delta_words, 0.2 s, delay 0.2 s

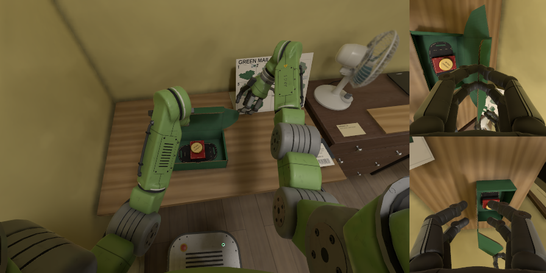R 161 569 527, -42 91 -5, 6 -3 -100, 36, tips 19 -26 147, 18 26 146, -18 26 147, -18 -26 147. L -87 521 439, -4 82 57, -5 -58 82, 0, tips 18 5 145, 18 -5 146, -18 -4 145, -18 6 145. Base. Camera 817, 0 84 55, 100 0 0

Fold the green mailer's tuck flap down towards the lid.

R away 2t500500500i500500500m500500500r500500500 L down 52 near 5 tipaway 4t500494498i500509497m500509497r500489497 B500500500
